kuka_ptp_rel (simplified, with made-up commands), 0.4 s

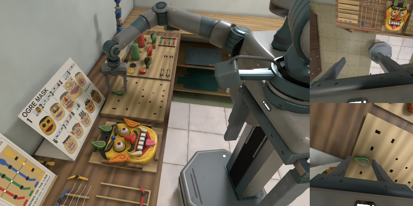R joints 98 45 -115 86 -83 71 -50, 667 -348 31, 0 0 -100, -100 3 0, 83. L joints 6 130 20 107 137 -99 27, 377 435 469, 0 0 -100, 0 -100 0, 128. Torso joints 672. Base. Camera 564 604 795, -9 -73 -68, -99 11 2

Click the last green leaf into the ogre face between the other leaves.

R: PTP_REL {A1 -1.20, A2 -0.28, A3 -0.15, A4 -0.37, A5 -0.59, A6 -1.01, A7 0.63}
R: GRIP(74.8)
